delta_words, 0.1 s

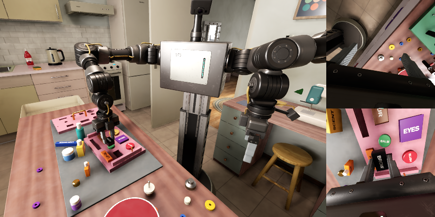R -259 468 626, 0 100 0, 71 0 71, 31. L 285 330 411, 0 100 0, -46 0 -89, 110. Base. Camera 1413, 1 43 90, 100 -2 0

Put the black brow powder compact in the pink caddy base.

R right 33 down 28 near 12 cw 1 close 6 L right 0 B500500500
